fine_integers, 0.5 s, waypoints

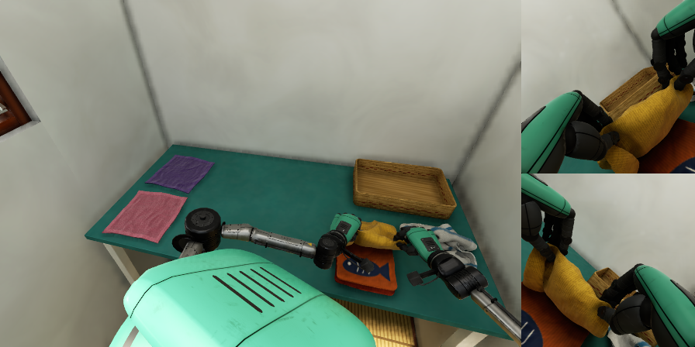R 569 -279 957, 49 23 -84, 77 34 54, 0, tips 18 42 123, 22 57 127, 5 55 127, -13 47 122, -27 49 110. L 576 -144 954, 52 -23 -82, -79 24 -57, 0, tips 20 -43 123, 20 -58 127, 1 -53 126, -12 -47 122, -27 -49 109. Base. Camera -32 -42 1651, 74 26 -62, 30 -95 -4
56945,-27950,95724,14947,23154,6937,0,1768,4208,12314,2203,5725,12691,549,5497,12674,-1268,4728,12176,-2729,4933,10962,57649,-14388,95441,-16112,22171,-7487,0,1964,-4300,12284,2028,-5755,12708,76,-5299,12576,-1248,-4737,12203,-2721,-4922,10917,0,0,0

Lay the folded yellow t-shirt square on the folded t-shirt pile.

52715,-27873,90780,14423,22499,7458,0,2070,7992,10006,1930,3001,11325,479,4002,11915,-1288,4755,12208,-2721,4978,10962,53502,-14344,90562,-15553,21602,-7936,0,2153,-7941,10062,1927,-2867,11361,481,-4109,11892,-1238,-4783,12182,-2710,-4968,10918,7,-1,0
